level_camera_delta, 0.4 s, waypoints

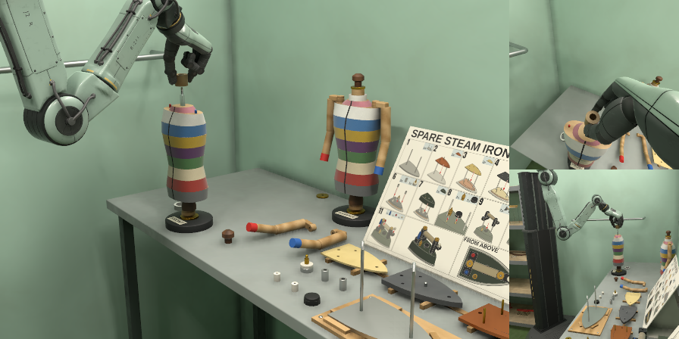R -184 212 1604, -25 91 33, 79 -1 61, 14, tips 20 34 149, 20 80 150, 8 55 76, -14 51 67. Base. Camera 598, -1 27 96, 100 2 0

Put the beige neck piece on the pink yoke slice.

R500508500500500500486t501512497i502488497m500500500r500500500 B500500500
